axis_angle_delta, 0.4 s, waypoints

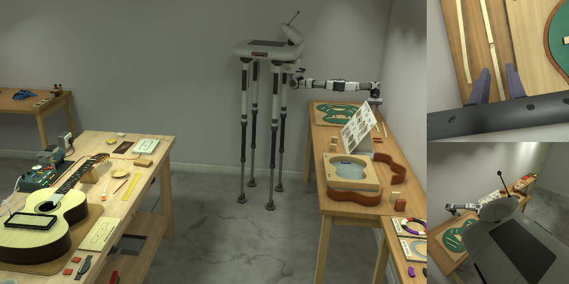R 868 59 76, 10 -41 -91, -97 -24 0, 26. Base. Camera 846 -3214 1256, -35 83 -43, 92 38 -1

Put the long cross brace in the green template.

position: 1.4 -2.4 -5.4
base: 0.0 0.0 0.0
